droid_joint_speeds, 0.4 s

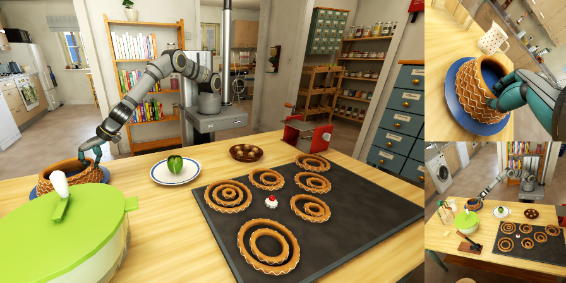R joints 60 58 1 70 -61 28 85, 318 -565 78, 0 -12 -99, -9 -99 12, 8, tips 12 29 104, 17 50 105, 3 50 105. Torso joints 582. Base. Camera 1024 -396 433, -84 36 -41, 39 92 -1

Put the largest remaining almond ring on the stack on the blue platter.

[0.00, 0.00, 0.00, 0.00, 0.00, 0.00, 0.00, 0.85, -0.004, -0.046, 0.016, 0.001, 0.038, 0.013, -0.002, 0.020, 0.008, 0.000, 0.000, 0.000, 0.000]
